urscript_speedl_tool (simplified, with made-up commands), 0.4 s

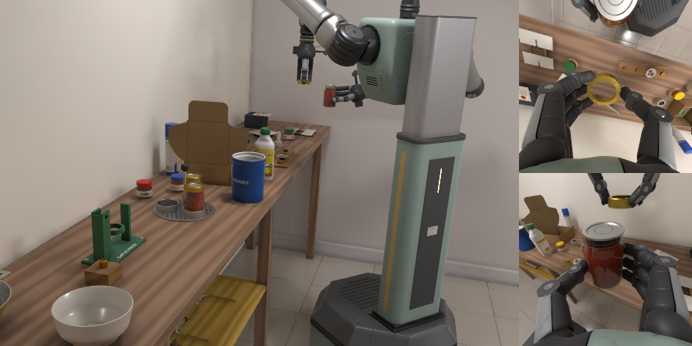R 314 366 2285, -96 20 -19, -19 0 98, 47, tips 0 -33 145, 23 31 147, 0 31 147, -23 31 146. L 197 294 2298, -1 100 0, -10 0 -100, 46, tips 0 30 144, 23 -24 145, 0 -34 147, -23 -25 145. Base. Camera 590, 1 29 96, 100 -4 0

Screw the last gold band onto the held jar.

right: speedl(in_tool([0.000, 0.000, -0.001, 0.00, 0.00, 0.00]), a=5)
right: rq_move(190)
right: set_thumb([0.000, 0.000, 0.000])
right: set_index([0.000, 0.000, 0.000])
right: set_middle([0.000, 0.000, 0.000])
right: set_ring([0.000, 0.000, 0.000])
left: speedl(in_tool([0.171, 0.009, -0.086, 0.01, 0.01, -0.21]), a=5)
left: rq_move(191)
left: set_thumb([0.000, 0.000, 0.000])
left: set_index([0.000, 0.000, 0.000])
left: set_middle([0.000, 0.000, 0.000])
left: set_ring([0.000, 0.000, 0.000])
set_base([0.000, 0.000, 0.000])
